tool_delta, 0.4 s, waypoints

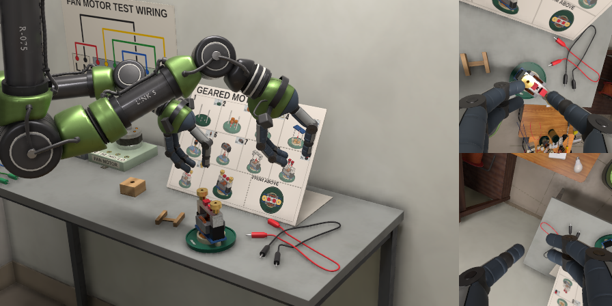R 100 540 1257, 34 94 9, -93 32 17, 28, tips 0 -23 146, 12 22 146, -12 22 147. L -98 669 1520, 35 94 0, 83 -30 -47, 28, tips 0 23 145, 12 -22 147, -12 -22 147. Base. Camera 855, -1 39 92, 100 4 0

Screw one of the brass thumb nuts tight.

R497498503500500500499t500501500i500499500m500499500 L503501503500500500501t500500500i500501500m500500500 B502500500
